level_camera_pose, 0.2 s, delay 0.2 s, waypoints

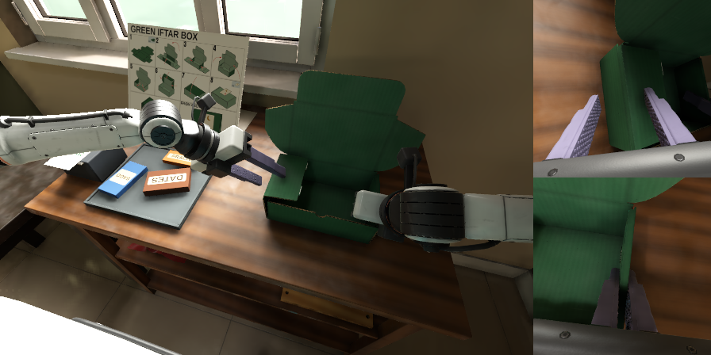R 238 443 308, 17 80 57, 96 0 -29, 9. L 4 402 381, 67 71 23, 74 -63 -22, 62. Base. Head 17 47. Camera 479, 0 73 68, 100 0 0
R560611327517580557596500471009 L501601345567571523574437478062 B500500500 E500500

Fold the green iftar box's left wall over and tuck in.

R560612327516581556596501471000 L508602343548582532587459474049 E499500
